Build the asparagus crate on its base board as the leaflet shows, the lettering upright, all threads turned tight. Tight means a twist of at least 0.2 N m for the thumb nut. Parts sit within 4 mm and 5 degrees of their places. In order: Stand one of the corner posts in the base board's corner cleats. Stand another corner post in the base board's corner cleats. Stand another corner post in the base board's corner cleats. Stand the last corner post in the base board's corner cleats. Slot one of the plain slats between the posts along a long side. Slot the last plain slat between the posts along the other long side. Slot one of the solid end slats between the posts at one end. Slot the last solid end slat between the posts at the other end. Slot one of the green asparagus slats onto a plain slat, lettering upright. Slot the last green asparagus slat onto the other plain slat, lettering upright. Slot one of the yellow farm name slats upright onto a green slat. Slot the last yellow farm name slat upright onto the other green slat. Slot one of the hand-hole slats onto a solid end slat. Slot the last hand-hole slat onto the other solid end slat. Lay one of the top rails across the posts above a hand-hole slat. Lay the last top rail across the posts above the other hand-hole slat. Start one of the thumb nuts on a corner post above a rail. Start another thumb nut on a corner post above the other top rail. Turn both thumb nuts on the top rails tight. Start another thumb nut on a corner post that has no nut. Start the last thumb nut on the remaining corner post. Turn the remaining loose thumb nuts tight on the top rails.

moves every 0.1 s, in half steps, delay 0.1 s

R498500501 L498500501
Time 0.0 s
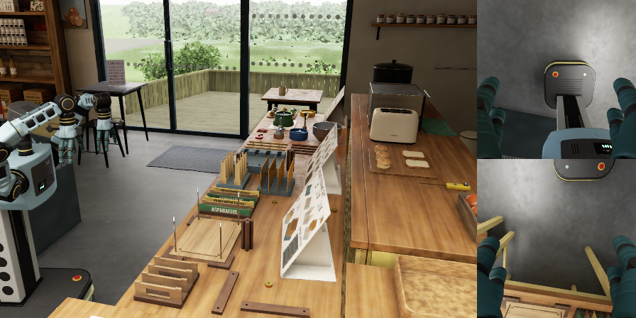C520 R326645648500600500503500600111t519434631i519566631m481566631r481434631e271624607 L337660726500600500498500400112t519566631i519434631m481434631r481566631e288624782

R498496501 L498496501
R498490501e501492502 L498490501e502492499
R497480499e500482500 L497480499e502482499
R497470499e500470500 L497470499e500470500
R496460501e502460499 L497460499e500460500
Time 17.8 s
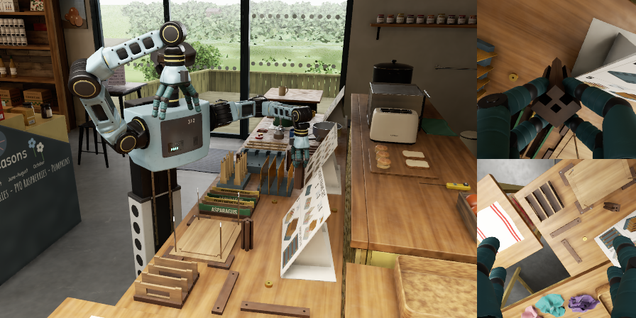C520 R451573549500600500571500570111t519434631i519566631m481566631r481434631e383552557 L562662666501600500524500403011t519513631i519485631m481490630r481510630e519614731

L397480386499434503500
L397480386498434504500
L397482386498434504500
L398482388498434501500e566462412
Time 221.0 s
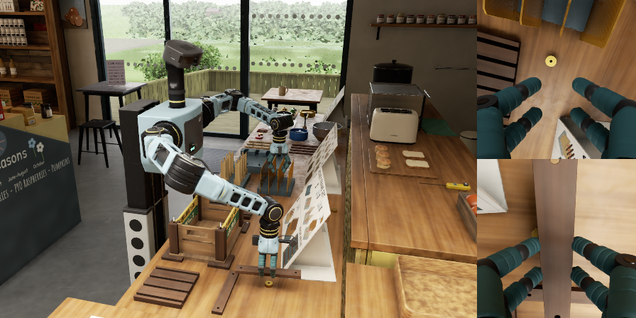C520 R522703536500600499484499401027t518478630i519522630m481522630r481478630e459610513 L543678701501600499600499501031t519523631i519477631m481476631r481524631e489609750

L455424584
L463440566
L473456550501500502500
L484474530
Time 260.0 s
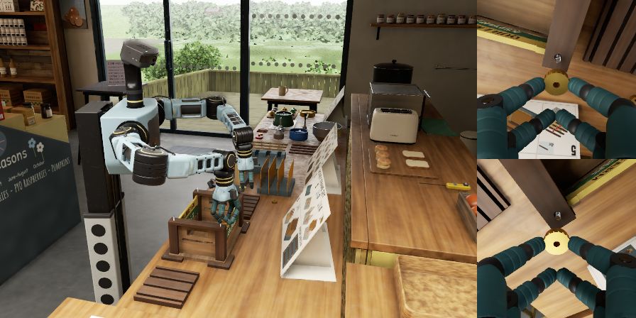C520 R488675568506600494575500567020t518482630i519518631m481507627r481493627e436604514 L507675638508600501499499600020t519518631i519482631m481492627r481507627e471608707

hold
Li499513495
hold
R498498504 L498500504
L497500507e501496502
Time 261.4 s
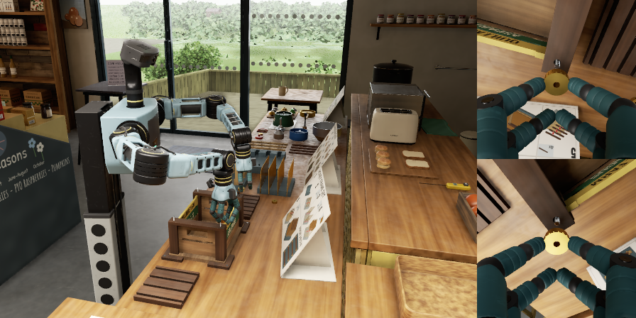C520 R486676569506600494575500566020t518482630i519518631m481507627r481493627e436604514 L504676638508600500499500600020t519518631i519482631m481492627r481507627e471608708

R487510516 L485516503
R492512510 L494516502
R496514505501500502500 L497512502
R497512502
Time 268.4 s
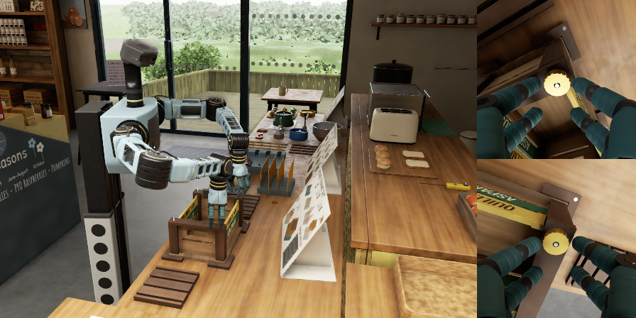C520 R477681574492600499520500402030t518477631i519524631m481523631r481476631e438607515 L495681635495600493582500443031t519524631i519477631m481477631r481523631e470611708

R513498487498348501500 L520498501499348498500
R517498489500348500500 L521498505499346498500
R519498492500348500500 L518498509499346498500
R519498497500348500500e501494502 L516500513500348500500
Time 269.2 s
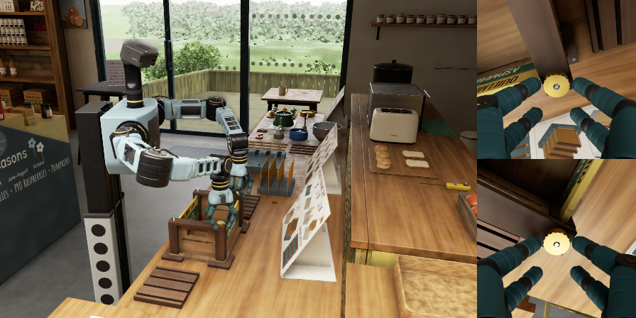C520 R483681571503600492594500534030t518477631i519524631m481523631r481476631e438606515 L501681636508600497544500590031t519524631i519477631m481477631r481523631e470610709

Rt500505500i500495500m500494500r500505500e500502500 L500498510t500495500i500504500m500504500r500495500
R499498503499488498500 L498498504500488500500
R493498497500538500500t500505500r500505500 L497498495500538500500t500495500i500504500r500495500
R487500495500586500500t500501500i500499500m500499500r500501500 L495500489500588500500t500496500i500504500m500504500r500496500
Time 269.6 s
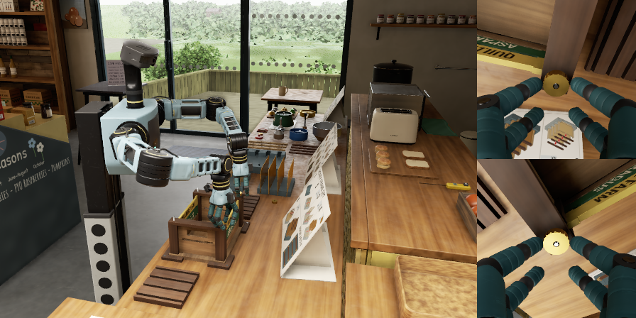C520 R485681572506600494571500570024t518480631i519521631m481520631r481479631e438606515 L502681638509600500503500600025t519520631i519479631m481479631r481520631e470610709

R481500493500622500500t500503498i500495498m500495498r500505498e504500502 L492500484500624500500t500498499i500503499m500502499r500498499
R478500496500642500500t500505498i500492497m500492497r500507497e504498502 L489500483500642500500t500495498i500507498m500506498r500493498
R477498499500650500500m500493497 L484498484500648500500i500507497m500506498
R476498504500652500500t501505499i500492498m500495498r500505498 L479500487500652500500t500494499i500508498m500506499r500493498
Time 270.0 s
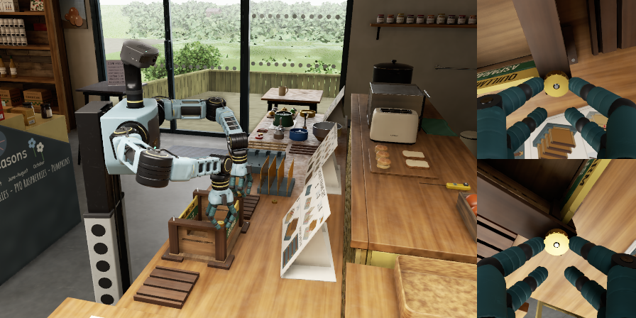C520 R482681571502600492598500521021t518481630i519519630m481515630r481484630e438606515 L501681636507600495557500582022t519519631i519480631m481483630r481516630e470611709

R477498508500654500500 L477498491500652500500r500496499
R477498513500652500500r500502500 L476498497500652500500
R480498516500652500500t500505499m500499500e501504502 L475498502500652500500
R485500520500652500500e501502502 L475500505498654501500
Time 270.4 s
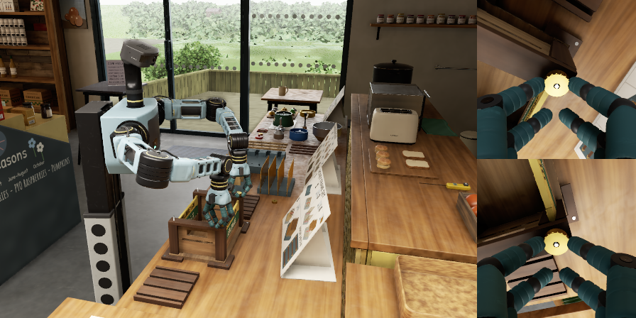C520 R479681572495600493579500439021t519482631i519519631m481510628r481489628e438607515 L498681634501600492599500511021t519518631i519481631m481488629r481510629e470611709

R489500522500654500500e501502502 L476500511498654501500
R494500523500654500500e501504502 L478500515500652500500
R499498523500654500500e501502502 L482498520500652500500
R503498522500652500500e503504501 L486498522500652500500
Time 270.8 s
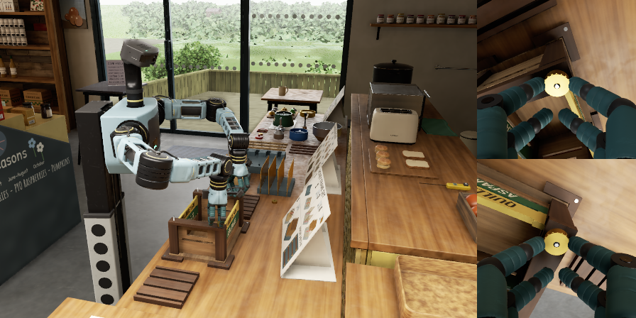C520 R477681575492600500506500400021t518482631i519519631m481510628r481489628e438608515 L495681635494600494573500432021t519519631i519481631m481489629r481510629e470612709

R507498522500652500500e501502502 L490500524500652500500
R511500519500652500500e502502499 L494500523500652500500
R515500514500652500500e502502499 L500500524500652500500
R518500512500652500500e502500499 L504500524500654500500
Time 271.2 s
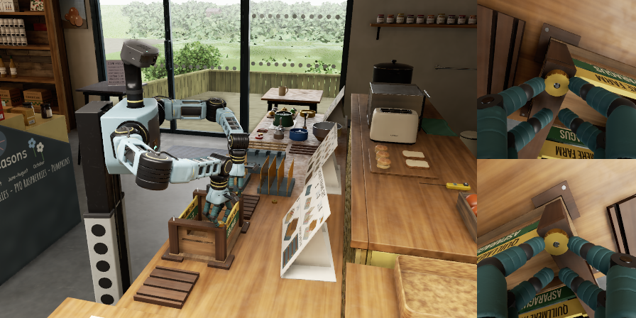C520 R478681578494600506428500430021t518482631i519519631m481510628r481489628e438608515 L493681638492600500496500400021t519519631i519481631m481489629r481510629e470611709

R519498507500654500500 L509500520500654500500
R519498504502654499500 L512500518500652500500
R519500497502654499500 L516500516500652500500
R517500493502652499500 L518498512502652499500
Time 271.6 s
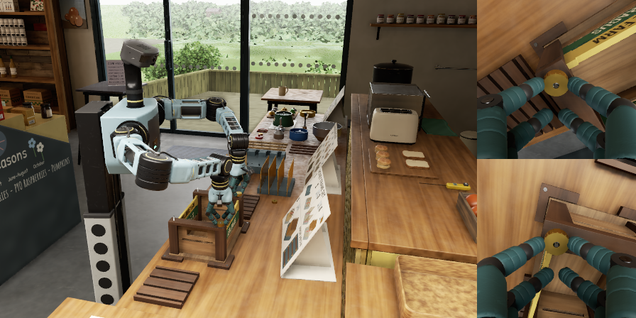C520 R482681579501600508400500509021t518482631i519519631m481510628r481489628e437608515 L495681642495600506422500438021t519518631i519481631m481489629r481510629e470611708

R515498490500652500500e503500501 L519498507502652499500t499496498m500499500r500501500
R513498487500652500500e504498502 L520498501502652499500i501507498
R509498484500652500500e504498502 L519500497500654500500
R504500481500652500500e504500502 L519500492500654500500i501508498
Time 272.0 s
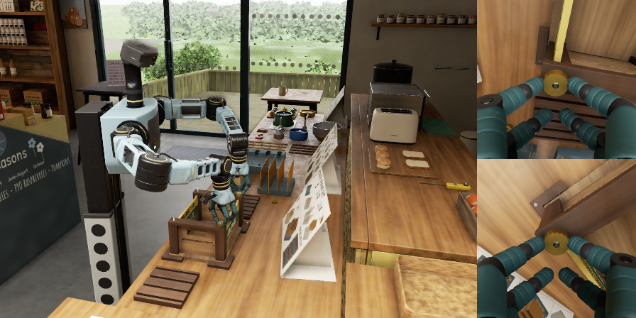C520 R485681578507600505442500581021t518482631i519519631m481510628r481489628e437609515 L498681643502600509402500518021t519518631i519480631m481488629r481510629e470610708

R500500483500634500500 L513500491500634500500i501508497
R498498487500602500500 L509498492500602500500r500499500
R497498492500564500500 L504498495500564500500
R498498497500534500500
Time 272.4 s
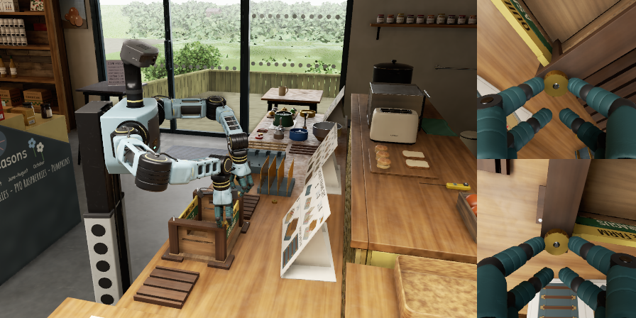C520 R486681574508600499514500599021t518482631i519519631m481510628r481489628e437609515 L501681641507600505442500581021t518518631i519481631m481488629r481511629e470609708

Lt500497500i500506499m500498501r500502501
L498498501499504498500i500505499m500497501r500503501
hold
Lt500497499
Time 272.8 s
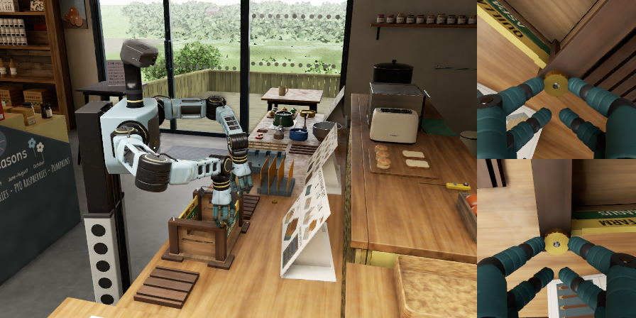C520 R486681574508600498529500596021t518482631i519519631m481510628r481489628e437609515 L501681640507600504454500589022t519518631i519480631m481487629r481511629e470609708

R498500501500496500500t500504499i501494498 L499500503500498500500t500498499i500504499
R498500504500486500500t500501500i500498500 L498500504500486500500t500499500i500501500m500501500r500499500
R499498506500468500500t500499500i500501500m500501500r500499500 L494500506500468500500t500501500i500499500m500499500r500501500
R499498513499430498500t500497500i500503500m500503500r500497500 L491498511500430500500t500503500i500497500m500497500r500503500
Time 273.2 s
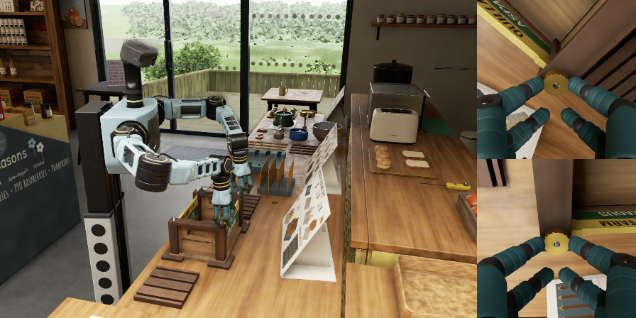C520 R486681574508600498526500596021t518482631i519519631m481510628r481489628e437609515 L501681640508600504453500588022t519519631i519480631m481485630r481513630e470609708

R498498518499392498500t500495500i500505500m500505501r500495501 L487500513500392500500t500505500i500495500m500495500r500505500
R493498522500364500500 L482498512500364500500e501500497
R489498522500352500500t500498500i500501500m500507501r500494501 L478500510500354500500i500499500m500496501r500506501e501502497
R485500520500348500500m500507501r500493501 L476498507500350500500m500496501r500506501e500500500
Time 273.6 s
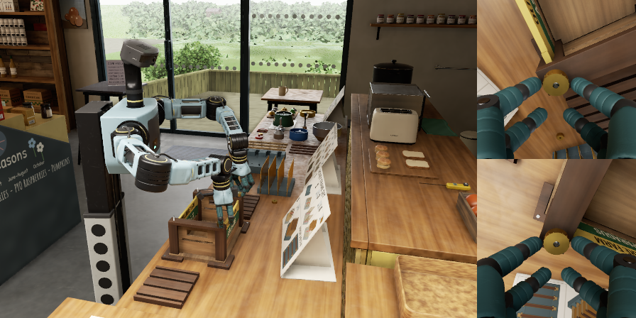C520 R486681576508600502477500597030t518477631i519523631m481513629r481486629e437609515 L500681642505600507416500554031t519523631i519476631m481482630r481516630e470609708

R483500518500348500500m500507502r500493502e504494499 L476500504500348500500m500496501r500506501
R480498513500348500500m500506501e504494502 L477498499500348500500
R478498510500348500500m500504501r500497501e507494503 L477498494500348500500
R476498504500348500500r500498500e503496501 L479498490500348500500
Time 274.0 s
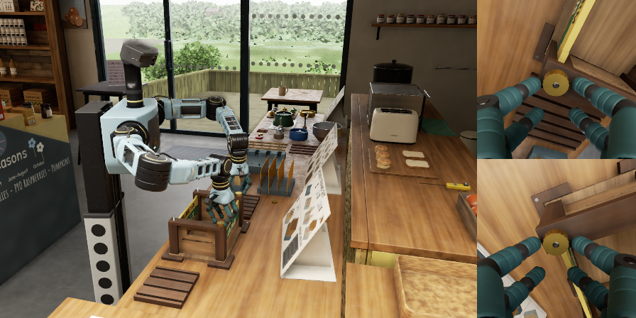C520 R483681579504600507411500546030t518477631i519523631m481521630r481479631e437609515 L496681643498600508404500473031t519524631i519476631m481478631r481522631e470610708

R477498501500346500500e506498501 L481498486500348500500
R478498496500346500500r500499500e504500502 L486498483500348500500
R477500491500346500500e506500501 L491500480500348500500
R481500486500348500500e503500501 L495500479500348500500
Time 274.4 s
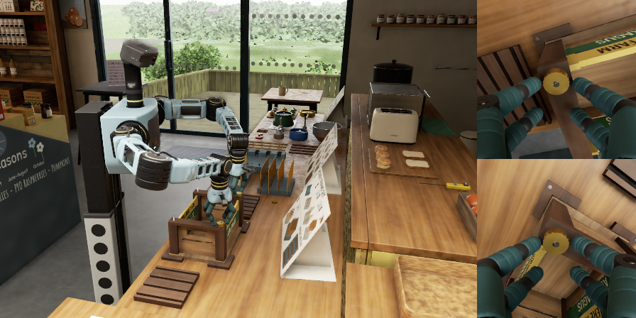C520 R480681579497600508407500463030t518477631i519523631m481523631r481477631e438608515 L493681640492600504458500409031t519524631i519476631m481477631r481523631e470611708

R484500484500348500500e503498501 L501500480500348500500
R489498481500348500500m500501500e502498503 L505500482500348500500
R494498480500348500500e504494507 L510500483500346500500
R498498479500348500500 L513498487500346500500
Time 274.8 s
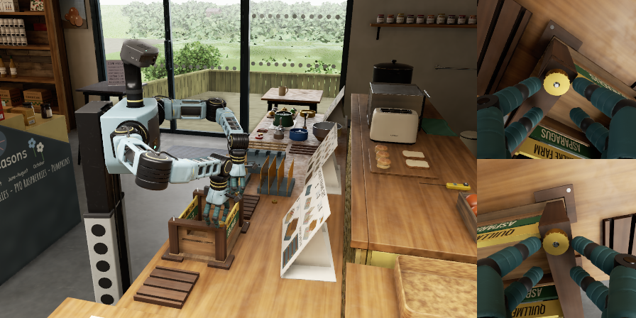C520 R477681576492600503468500405030t518477631i519523631m481523631r481477631e438608515 L493681636492600497541500409031t519524631i519476631m481477631r481523631e470611708

R501498480500346500500 L517498489499348498500
R507498481500346500500 L517498493499348498500
R510498483498348501500 L519498497499348498500
R515500487497348499500e505492504 L518498502498348501500
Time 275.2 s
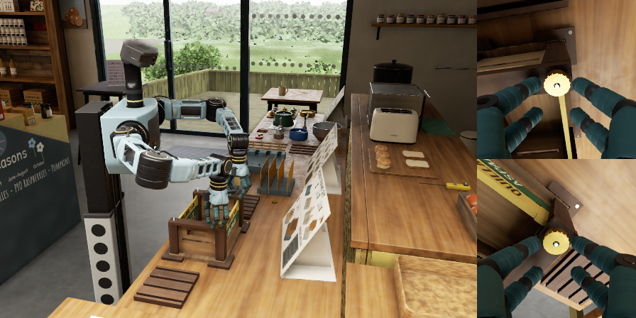C520 R478681573493600496551500414030t518477631i519523631m481524631r481477631e438607515 L496681634498600492596500471031t519524631i519476631m481477631r481523631e470611709

R519498492500348500500e504490502 L519500507498348501500
R519498497500346500500e505492504 L518500512500348500500e501494497
R520498501500348500500e505494504 L516500516500348500500
R521498505499348498500 L511498519500348500500
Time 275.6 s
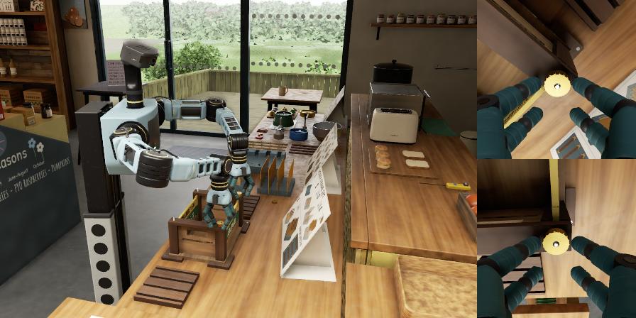C520 R481681571498600492598500482030t518477631i519523631m481524631r481477631e438607515 L500681635504600493584500554031t519524631i519476631m481477631r481523631e470612709

R518500509499354498500 L507498522499354498500
R513500508499382498500 L505498518499382498500
R507498507500418500500t500505500i500495500m500496500r500505500 L502498513500418500500t500494500i500506500m500504501r500496501
R502498503500466500500 L499500506500466500500m500504501
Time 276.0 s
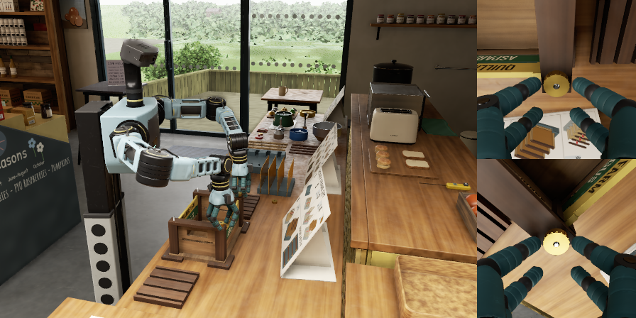C520 R484681571505600493581500559030t518477631i519523631m481524631r481477631e438606515 L502681638509600498519500598031t519524631i519476631m481477631r481523631e470610709

R496498501500510500500t500505500i500495500m500496500 L497500499500510500500t500494500m500505500r500496500
R491498497500564500500t500503500i500499500m500496500r500504500 L494500492500564500500t500498499i500502499m500502499
R484498494500606500500i500497499m500499499r500502499 L493500486500606500500t500496498i500507498m500506498r500494498
R479498495500636500500t500505498i500492497m500494498r500506498e505500504 L489500483500636500500t500495497i500509496m500507497r500493497e502504496
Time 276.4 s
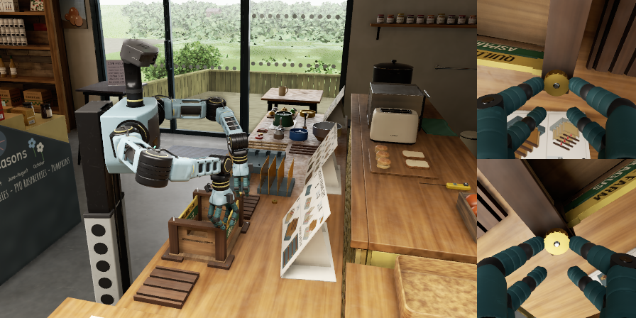C520 R484681571505600494578500563022t518481631i519520631m481520631r481482631e438606515 L502681638508600499515500599023t519519632i519480632m481481631r481519631e470610708

R476500497500648500500i500490497m500494498r500506498e505498504 L486498483500648500500t500493498i500509497m500507498r500493498e500502500
R475500502500652500500t500507497i500490497m500494498r500506498 L482498488499652498500e499502503
R476498507500652500500t500506498m500496499 L479498490499652498500t500494499
R478498510500652500500 L477498494499652498500
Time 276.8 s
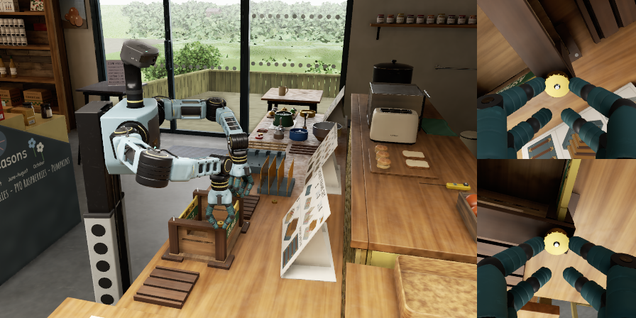C520 R481681571499600492599500489021t518482631i519519631m481514629r481487629e438606515 L500681635505600493580500559021t519519631i519482631m481488629r481512629e470611709

R480498513500652500500 L474498498500652500500
R483498518500652500500 L475498502500652500500
R487498521500652500500e502504503 L476498507500652500500
R491498523500652500500e502498503 L477498513500652500500
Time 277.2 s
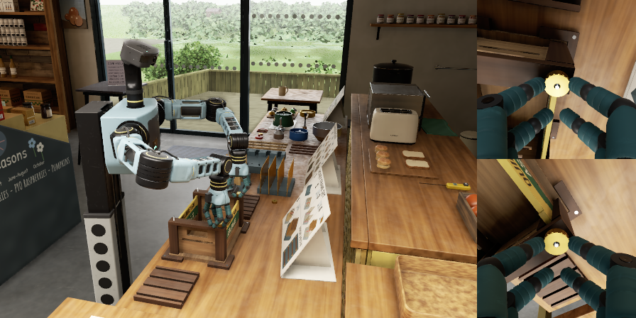C520 R478681573493600495557500418021t518482631i519519631m481512628r481489628e438608515 L497681634498600492598500478021t519519631i519482631m481489629r481511629e470611709

R496498522500654500500 L480498516500654500500
R501498523500654500500 L485500520500654500500
R505498521500654500500 L487498521500654500500
R509498520500652500500 L493498522500652500500
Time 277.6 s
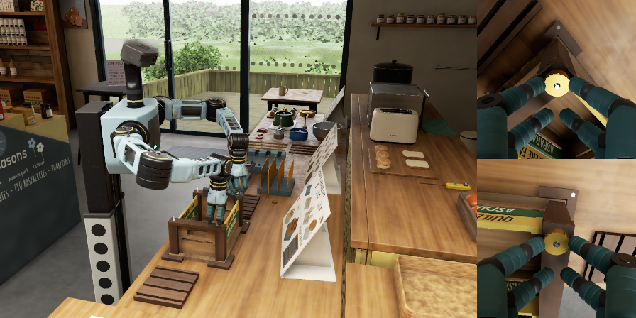C520 R477681576492600502475500403021t518482631i519519631m481512628r481489628e438608515 L494681636493600496547500412021t519519631i519482631m481489629r481511629e470612709

R511498517502652499500e499502498 L497498524500652500500
R516498513502652499500e500498500 L501500523500652500500
R518498509502652499500 L506498523500652500500
R519498504500654500500 L511498519500652500500
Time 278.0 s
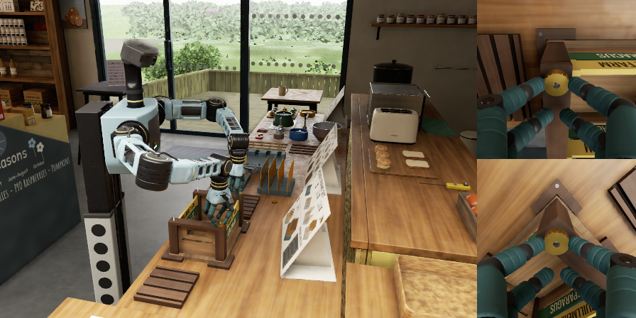C520 R480681579496600508410500456021t518482631i519519631m481512628r481489628e437608515 L493681640492600503464500407021t519518631i519481631m481489629r481511629e470611709

R519498499500654500500 L516498516502652499500
R518498495500654500500 L518500512502652499500
R516500492500652500500e503500501 L520498508502654499500
R513498487500652500500e504496502 L519498504500654500500
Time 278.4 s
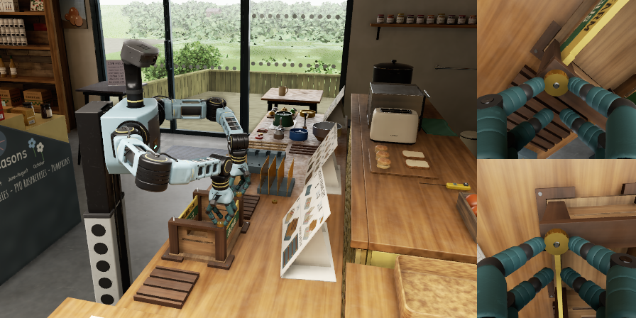C520 R483681579503600508408500539021t518482631i519519631m481512628r481489628e437609515 L496682642497600508406500466021t519518631i519481631m481489629r481511629e470611708

R512498485500652500500 L519498499500654500500
R507498481500652500500 L517500493500652500500
R502498482500648500500 L515500490500646500500
R499498484499618498500 L510498490500618500500e500492500
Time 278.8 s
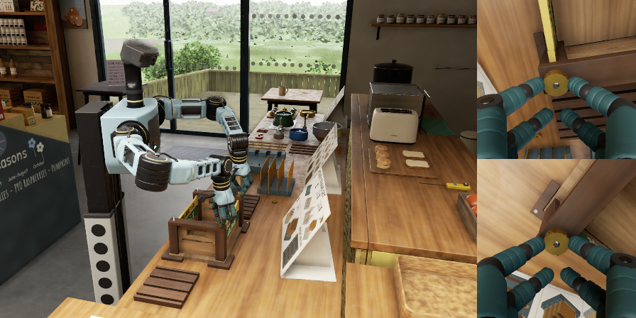C520 R486681576508600503469500595021t518482631i519519631m481512628r481489628e437609515 L500682642504600507413500549021t519518631i519481631m481489629r481511629e470610708

R498498489499584498500 L506498494500584500500
R497498495500546500500 L502498496500548500500
R497498499500522500500
hold
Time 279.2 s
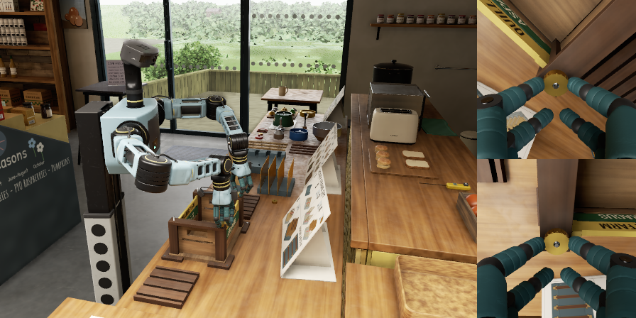C520 R486681574509600498524500597021t518482631i519519631m481512628r481489628e437610515 L501682641507600504452500588021t519518631i519481631m481489629r481511629e471609708

hold
Li501509497
Li501509497
R499498503500492500500t500503499i500495499 L497498502499492498500t500497499i501505499
R499498506500480500500t500501500i500501500 L496498505499480498500t500499500i500499500
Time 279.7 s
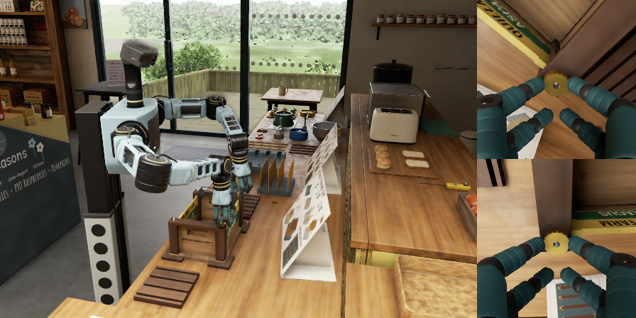C520 R486681574508600498527500596021t518482631i519519631m481512628r481489628e437610515 L502682640507600504455499589021t519518631i519481631m481489629r481511629e471609708

R498498508500450500500t500498500i500502500m500502500r500498500 L493498507500448500500t500502500i500498500m500498500r500502500
R498498516500410500500t500496500i500504500m500505500r500495500e503494501 L489500512500410500500t500504500i500496500m500495500r500505500
R496500519500376500500t500496500i500504500e504494502 L483500514500376500500t500505500i500496500m500494500r500506500
R491500523500358500500i500502500m500505501r500494501e503494501 L480500513500358500500m500496500r500504500
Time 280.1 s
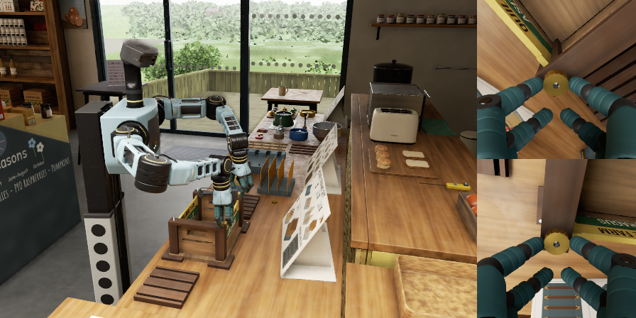C520 R486681575509600500504500600025t518480631i519521631m481513628r481488628e437610515 L501681641506600506435500576025t519520631i519479631m481488629r481513629e471609708

R487498521499350498500i500501500m500506502r500493502e503494501 L478498510500350500500i500499500m500494501r500506501
R485498520499348498500m500506502r500493502 L475498505500348500500m500494502r500506502
R481498515500348500500m500505502 L474500501500348500500m500494502
R479498512500348500500r500496501 L476500497500348500500r500504502
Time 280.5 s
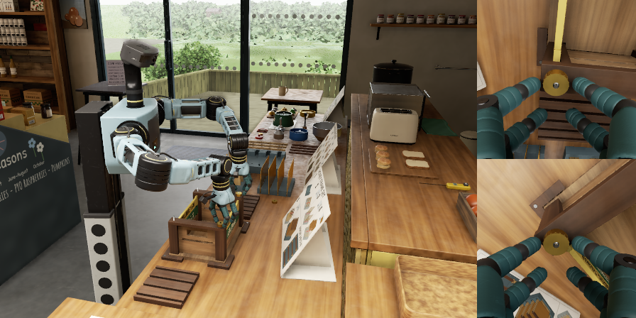C520 R485681578506600506430500571030t518477631i519523631m481520630r481481630e437609515 L498681643500600509400500505032t519524631i519476631m481481629r481519630e470610708

R476498507500348500500m500502501 L480500492500348500500m500497501
R475500502500348500500e504496502 L482498488500346500500r500502500e500504500
R474500498500348500500m500501500e504494502 L484500484500346500500r500501500e500502500
R477498494500348500500e505494504 L488498482500346500500
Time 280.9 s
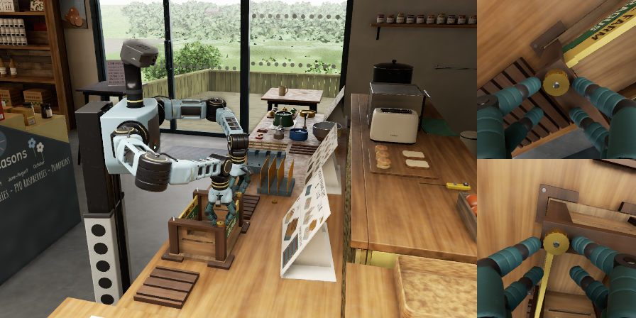C520 R481681579500600508400500494030t518477631i519523631m481523631r481477631e437609515 L494682641494600506431500428032t519524631i519476631m481477631r481523631e470611708

R481498489500348500500e504498502 L494500480500348500500
R483498485500348500500e503498501 L498498479500348500500
R488500482500346500500e504498502 L502500482500348500500
R491498480500346500500e505498504 L507498481500348500500
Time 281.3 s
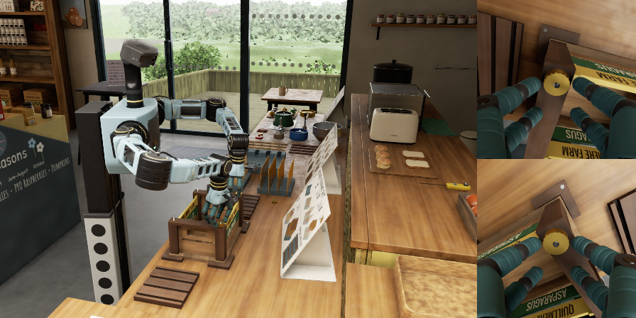C520 R478681578493600505439500420030t518477631i519523631m481523631r481477631e438608515 L493682638491600499510500401032t519524631i519476631m481477631r481523631e470611708

R495498479500348500500e503496505 L510498483500348500500
R501498480500348500500e506496506 L514498485500348500500
R505498482500348500500e505494504 L516500492499346498500
R509500484500348500500e504494502 L519500497499346498500
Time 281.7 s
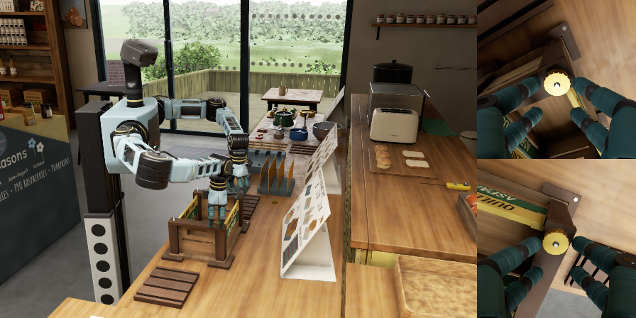C520 R477681574492600499521500402030t518477631i519523631m481523631r481477631e438608515 L495681635495600494582501443032t519524631i519476631m481477631r481523631e470611708

R513498487499348498500e504494502 L520498501499346498500
R517498489497348499500 L521498505498348501500
R519498492497348499500 L518498509498348501500
R519500497498346501500 L516500513500348500500
